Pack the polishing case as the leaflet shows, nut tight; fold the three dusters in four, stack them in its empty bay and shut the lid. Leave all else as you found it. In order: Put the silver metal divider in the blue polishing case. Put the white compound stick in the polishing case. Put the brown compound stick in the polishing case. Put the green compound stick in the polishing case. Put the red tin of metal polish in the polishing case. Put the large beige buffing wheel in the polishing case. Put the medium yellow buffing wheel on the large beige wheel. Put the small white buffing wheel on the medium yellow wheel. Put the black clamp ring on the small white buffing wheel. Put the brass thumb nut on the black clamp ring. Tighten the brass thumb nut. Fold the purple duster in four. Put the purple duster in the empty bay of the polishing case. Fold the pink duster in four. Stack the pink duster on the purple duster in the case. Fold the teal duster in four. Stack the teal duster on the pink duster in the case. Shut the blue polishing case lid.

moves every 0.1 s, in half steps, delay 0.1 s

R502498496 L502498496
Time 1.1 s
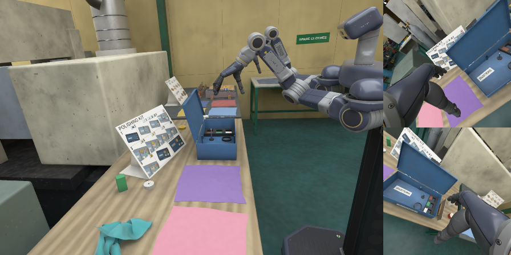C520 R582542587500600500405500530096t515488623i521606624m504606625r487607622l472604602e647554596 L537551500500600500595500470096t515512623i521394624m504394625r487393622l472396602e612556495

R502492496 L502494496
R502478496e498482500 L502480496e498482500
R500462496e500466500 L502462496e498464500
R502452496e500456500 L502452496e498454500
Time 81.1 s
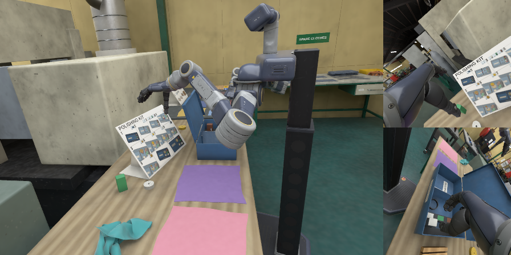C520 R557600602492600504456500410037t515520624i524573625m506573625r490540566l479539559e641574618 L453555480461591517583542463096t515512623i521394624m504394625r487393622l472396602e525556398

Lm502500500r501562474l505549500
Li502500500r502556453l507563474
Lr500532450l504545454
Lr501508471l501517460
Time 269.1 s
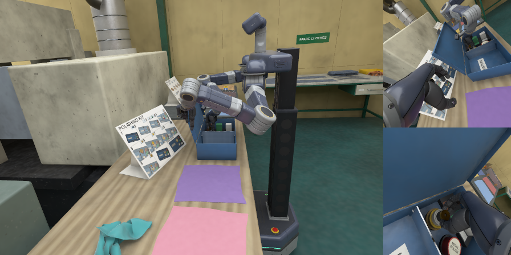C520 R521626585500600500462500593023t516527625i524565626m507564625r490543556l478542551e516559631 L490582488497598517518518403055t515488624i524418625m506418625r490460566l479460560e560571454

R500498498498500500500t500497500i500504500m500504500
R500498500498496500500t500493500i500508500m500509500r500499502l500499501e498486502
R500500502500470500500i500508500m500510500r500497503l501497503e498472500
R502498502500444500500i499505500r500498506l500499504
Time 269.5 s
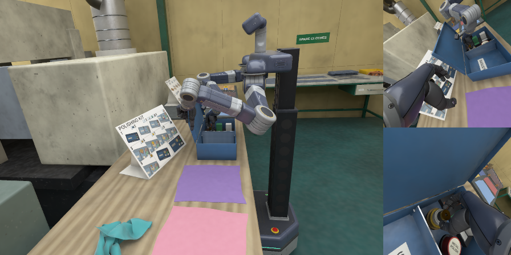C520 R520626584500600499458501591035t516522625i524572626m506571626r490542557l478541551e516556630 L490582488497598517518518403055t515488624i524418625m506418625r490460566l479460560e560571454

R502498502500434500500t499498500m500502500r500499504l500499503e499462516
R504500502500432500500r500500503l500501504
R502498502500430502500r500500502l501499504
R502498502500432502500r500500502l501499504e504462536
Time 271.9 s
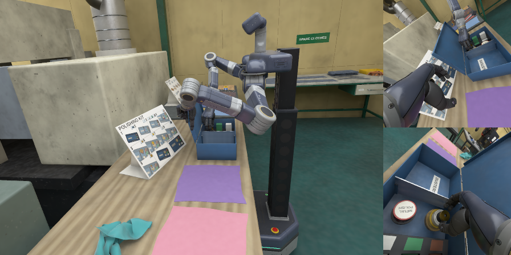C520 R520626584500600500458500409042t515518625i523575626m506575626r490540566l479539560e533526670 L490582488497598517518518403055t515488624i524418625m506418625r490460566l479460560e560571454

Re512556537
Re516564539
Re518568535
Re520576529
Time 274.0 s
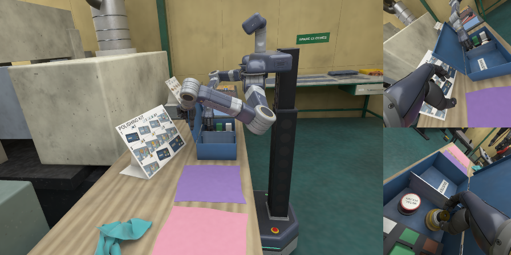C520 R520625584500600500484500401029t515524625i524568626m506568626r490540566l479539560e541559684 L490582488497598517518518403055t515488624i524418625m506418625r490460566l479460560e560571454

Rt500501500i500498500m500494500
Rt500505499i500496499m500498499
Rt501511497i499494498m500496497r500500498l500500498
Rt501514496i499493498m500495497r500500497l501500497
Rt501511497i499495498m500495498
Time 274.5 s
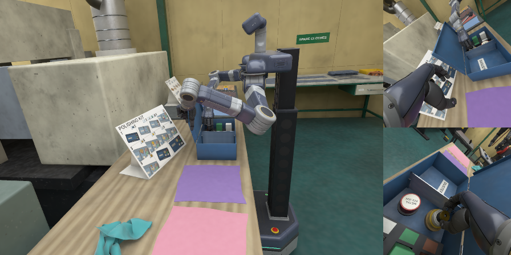C520 R520625584500600500484500401023t515526625i524564626m507565626r490540565l479539559e541559684 L490582488497598517518518403055t515488624i524418625m506418625r490460566l479460560e560571454

Rt501512497i499493498m499494498r500500497l501501497
Rm499493498r500500497
Rl500500498
Rt501513497r500500497l500500498
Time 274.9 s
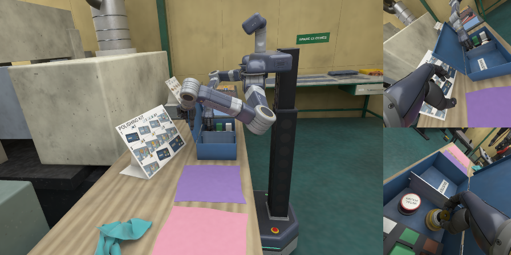C520 R520626584500600500484500401022t515527624i524564626m506564625r491540561l479540555e541560684 L490581488497598517518518403055t515488624i524418625m506418625r490460566l479460560e560571454

R502498502500510500500l500500498
R502500502500526500500i499492498r500501497l500501498
R502500502500536500500l500501498
R502500502500538500500t502514497r499501498
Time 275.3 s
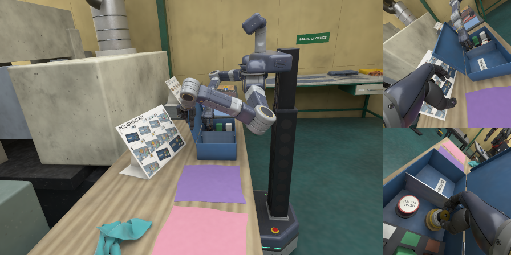C520 R520626584501600500471500404022t515527624i524564626m506564625r491541558l479540553e542560684 L490581488497598517518518403055t515488624i524418625m506418625r490460566l479460560e560571454

R502500502500538500500l500501498
R502500502500538500500m500493497r499501499
R502500502500538502500t502514496l500501499
R502500502500538502500t503515496i498491497r500502499
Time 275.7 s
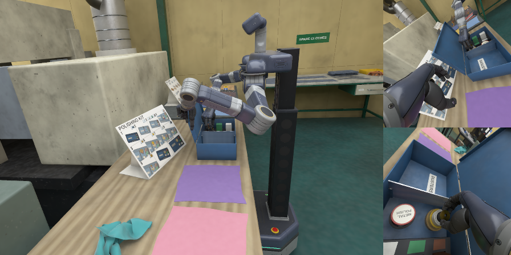C520 R520626584501600500445500416021t514527625i525564626m506564625r490542556l478541551e544566685 L490581488497598517518518403055t515488624i524418625m506418625r490460566l479460560e560571454

R502500502500538500500
R502500502500536500500e497534482
R502500502500536500500
R504500502500538500500
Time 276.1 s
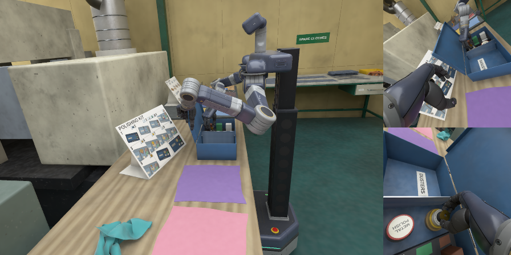C520 R520626584500600499424500435021t515527624i525564626m506563625r490543556l478542551e545575682 L490581488497598517518518403055t515488624i524418625m506418625r490460566l479460560e560571454

R504500502500538500500
R504500502500536500500
R504500502502536500500e482526463
R504500502502538500500
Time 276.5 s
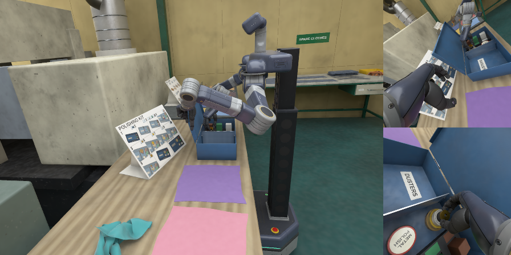C520 R520626584500600499409500459021t515528624i525564626m506564625r490543556l478542551e543584676 L490582488497598517518518403055t515488624i524418625m506418625r490460566l479460560e560571454

R504500502500538500500
R504500502500538500500
R504500502500536500500
R504500502500536500500e487520455
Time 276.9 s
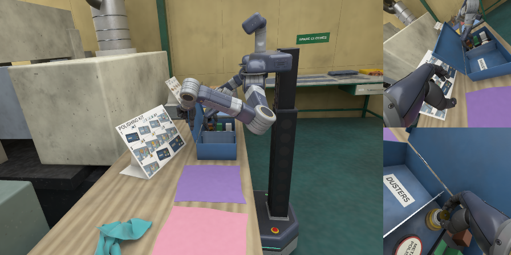C520 R520626584500600499401500487021t515528624i525564626m506564625r490543556l478542551e541590667 L490582488497598517518518403055t515488624i524418625m506418625r490460566l479460560e560571454

R504500502502538500500
R504500502502538500500
R504500502500536500500
R504502500500536500500e474492462
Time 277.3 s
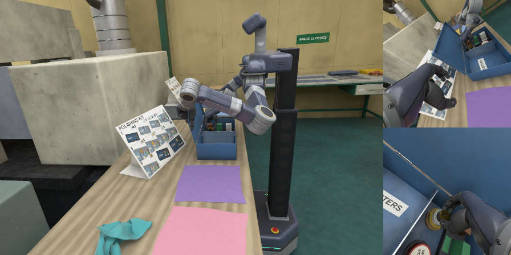C520 R521626585500600500401500515021t515528624i525564626m506564625r490543556l478542551e538595657 L490582488497598517518518403055t515488624i524418625m506418625r490460566l479460560e560571454

R504502500500536498500e432428466
R504500500500536498500i497489497e418394465
R504500502500538500500e434400460
R504500502500538500500e455422459
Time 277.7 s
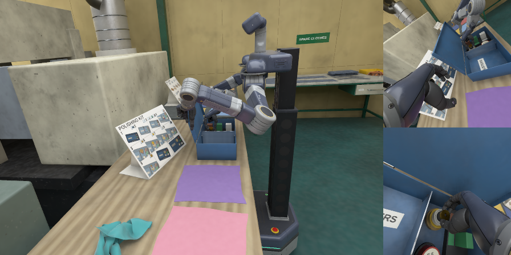C520 R521626585500600500409500541021t515528624i524564626m506564625r490543556l478542551e527584649 L490582488497598517518518403055t515488624i524418625m506418625r490460566l479460560e560571454

R504500502500538500500e467436460
R504500502500538498500e476450462
R504500502500538498500e484462467
R504500500500538500500e488470469
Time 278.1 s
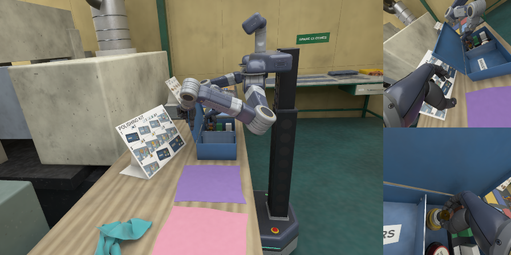C520 R521626585500600500425500566021t516528624i524564626m506564625r490543556l478542551e519569640 L490582488497598517518518403055t515488624i524418625m506418625r490460566l479460560e560571454

R504500500500536500500e490472475
R504500500500536498500e491472477
R504500502500538498500e493472478
R504500500500538500500e493468478
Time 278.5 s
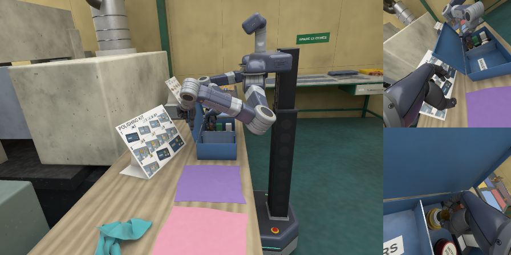C520 R521626585500600500446500584021t516528624i524564626m506564625r490543556l478542551e517563634 L490582488497598517518518403055t515488624i524418625m506418625r490460566l479460560e560571454

R504500500500528500500e495472484
hold
hold
Rt500514496i498489497
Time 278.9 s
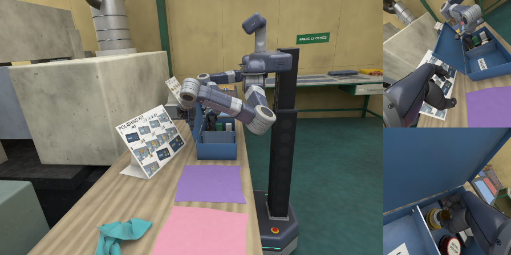C520 R521626585500600500461500592021t516528624i524564626m506564625r490543556l478542551e516557631 L490582488497598517518518403055t515488624i524418625m506418625r490460566l479460560e560571454

Rt500507499i499495499m500497499
R502500500t500499500i500501500m500501500e498486496
R500500498t500498500i500502500m500502500e499480492
Rt500497500i500503500m500503500e499482492
Rt500496500i500503500m500503500
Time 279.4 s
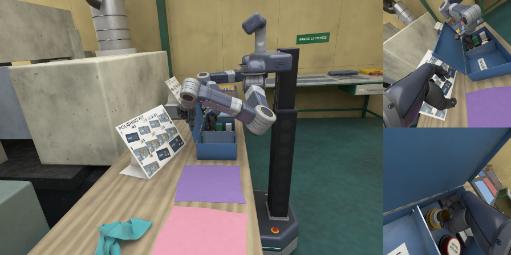C520 R521626584500600500461500592025t516527625i524566626m506566626r490543556l478542551e516555630 L490581488497598517518518403055t515488624i524418625m506418625r490460566l479460560e560571454

R500498500498494500500t500492500i499509500m500508500r500498502l500499502
R500498500498470500500m500509500r500499504l500499503e498462498
R502500502500446500500r500498507l501498506e500446498
R504498502500434502500i500501499m501502500l500499504
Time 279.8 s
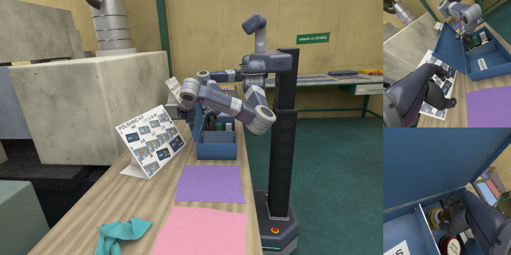C520 R520626584501600499452501588039t516520624i524574626m506573626r490542558l478541552e516551629 L490581488497598517518518403055t515488624i524418625m506418625r490460566l479460560e560571454

R504498502500432500500r500500504e503466520
R502498502500430500500r500500502l500500502e504476532
R500498502500430502500r500500502
R502498504500432502500
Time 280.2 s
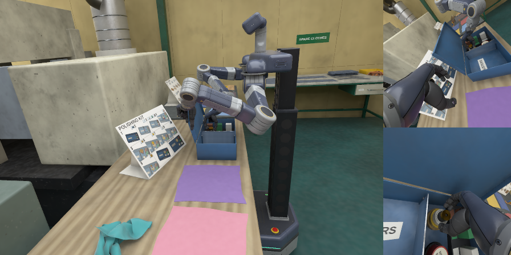C520 R521626584501600500415501552042t516518624i524575625m507575626r490541563l478540557e516543634 L490581488497598517518518403055t515488624i524418625m506418625r490460566l479460560e560571454

R502498502500432500500t499500500r500500502l501500501e511462551
R504500502498432500500r500499501
R502500502498432500500l500500501e523458554
R502500502500432500500l500499501
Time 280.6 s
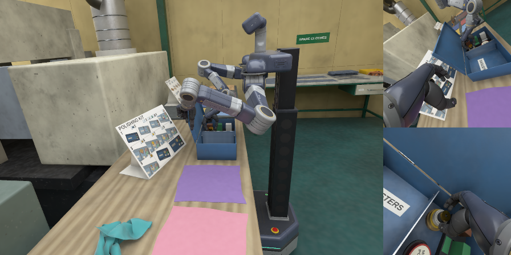C520 R520626584500600500400500503042t515518624i524575625m507575626r490541566l479540558e519536645 L490581488497598517518518403055t515488624i524418625m506418625r490460566l479460560e560571454

R502498502500432500500e530458556
R502498502498432500500e534472564
R502498502498432500500e536484568
R502498502498432500500e536490564
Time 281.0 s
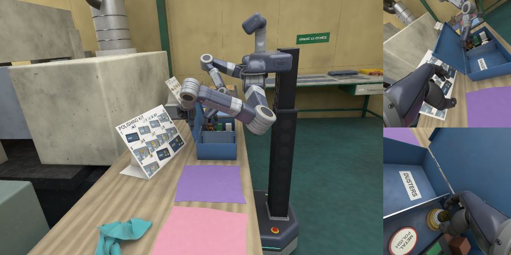C520 R521626584501600500412501452042t515518624i524575625m507575626r490540566l479539559e525528657 L490581488497598517518518403055t515488624i524418625m506418625r490460566l479460560e560571454

R500500502498432500500
R498498500498432502500
R500498500498446500500
R502498500498474500500
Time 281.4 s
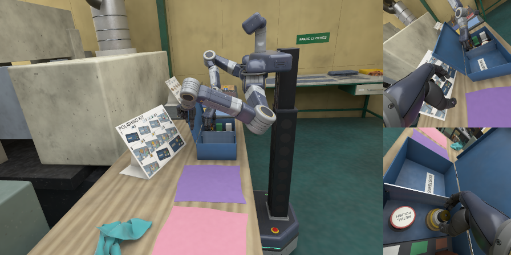C520 R521626584500600500448500415042t515518624i524575625m507575626r490540566l479539559e531521664 L490581488497598517518518403055t515488624i524418625m506418625r490460566l479460560e560571454

hold
hold
hold
Rt500504500i500496500m500495500
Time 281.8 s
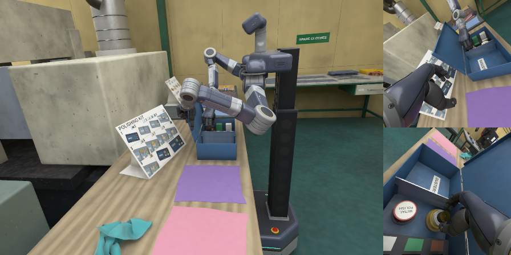C520 R521626584500600499458499409042t515518624i524575625m507575626r490540566l479539559e531518662 L490582488497598517518518403055t515488624i524418625m506418625r490460566l479460560e560571454

Rt500505500
Rt500505500i500495500m500494500
Rt500505500i500496500m500494500
Rt500504500i500496500m500494500
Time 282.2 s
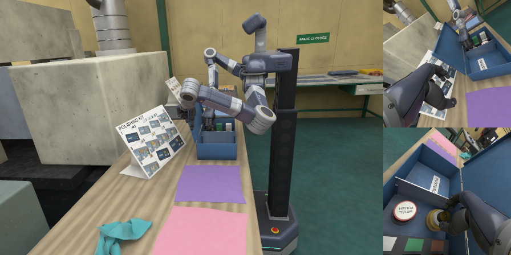C520 R521626584500600499458499409034t515522624i524571625m507570626r490540566l479539559e531518662 L490582488497598517518518403055t515488624i524418625m506418625r490460566l479460560e560571454

Rt500504500i500496500m500494500
Rt500505500i500496500m500494500
Rt500500499i500496500m500499500
Ri500495500
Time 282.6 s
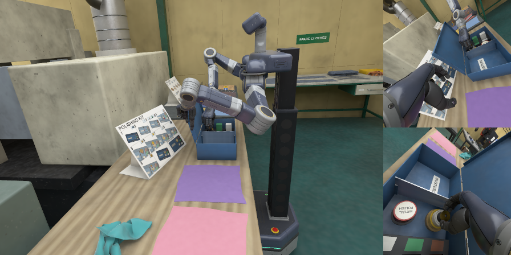C520 R521626584500600499458499409025t515525625i524566625m507565626r490540566l479539559e531518662 L490581488497598517518518403055t515488624i524418625m506418625r490460566l479460560e560571454

R502500502i500495500
Rt500503500i500499500m500497499
Rt501509499i499499499m499494498r500501499l500500499
Rt501510499i499498499r500500497l501500497
Rt501510498i499496499m499494498
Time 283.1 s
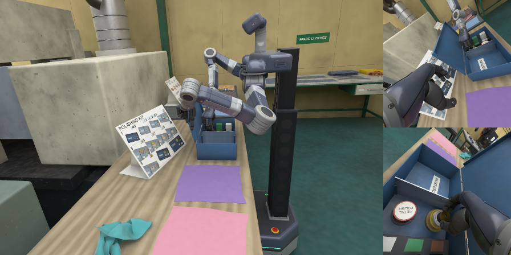C520 R520626584500600499458499409024t515525624i524564626m507564626r490540566l478539559e531518662 L490582488497598517518518403055t515488624i524418625m506418625r490460566l479460560e560571454

Rt501510498r500500497l501501497
Rm500493498r500500497l501501497
Ri499495498
Rt500510497m500493497r500500497l500500498
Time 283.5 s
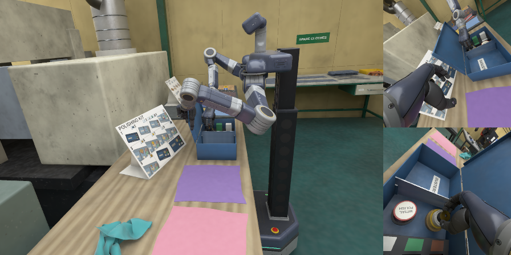C520 R521626584500600499458499409023t515526624i524564625m506564626r490540562l479540555e531518662 L490581488497598517518518403055t515488624i524418625m506418625r490460566l479460560e560571454

Rt500511497r500500497l500500498e500504504
Rl500500498e501514512
Rr500501498l500501498e503520520
Re503524522
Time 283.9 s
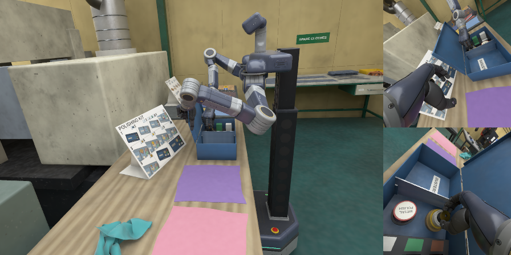C520 R521626584500600499458500409022t515526624i524563625m506564626r490540558l479540553e531520664 L490582488497598517518518403055t515488624i524418625m506418625r490460566l479460560e560571454

Rt501512498e504528528
Rt501512497r499501499l500501499e506534530
Ri499495499e506538528
Rt500513497e508546533
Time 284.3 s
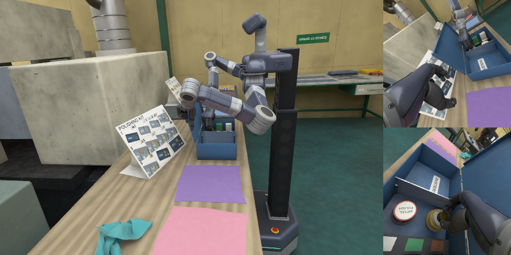C520 R521626584500600499458499409022t515527624i524563625m506564626r490541557l479541551e533526670 L490582488497598517518518403055t515488624i524418625m506418625r490460566l479460560e560571454

R502500502500500500500i499494498m500492497r500501499e512554537
Re514560533
Rr500502499e516564531
Re520572531
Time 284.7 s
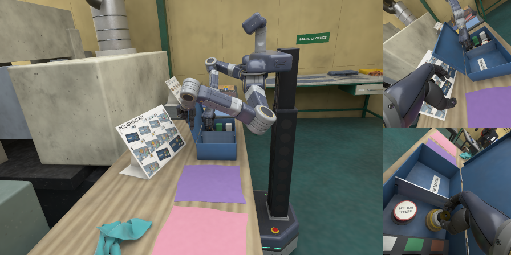C520 R521626584500600500458500409022t515527624i524563625m506564626r490542556l478542551e535537677 L490582488497598517518518403055t515488624i524418625m506418625r490460566l479460560e560571454

Re524582528
Re527586522
Re529586516
Re531586510
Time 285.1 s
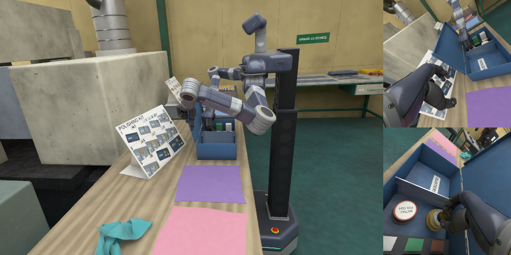C520 R521626584500600500458500409022t515527624i524563625m506564626r490543556l478542551e540555684 L490581488497598517518518403055t515488624i524418625m506418625r490460566l479460560e560571454

Re534588504
Re534586496
Re537588488
Re537586480
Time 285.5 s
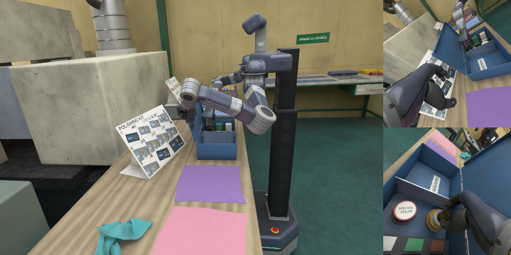C520 R521626584500600499458500409022t515527624i524563625m506564626r490543556l478542551e548574685 L490582488497598517518518403055t515488624i524418625m506418625r490460566l479460560e560571454

Re540584472
Re540580467
Re539576460
Re539572454
